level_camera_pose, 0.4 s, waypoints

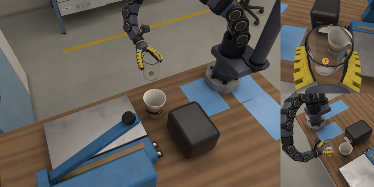R 25 664 704, 45 42 -79, -87 0 -49, 62. Camera 1597, -2 77 64, 100 2 0
R506666426545542421413500451062

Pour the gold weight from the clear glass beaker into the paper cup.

R506666426545544422413501451043
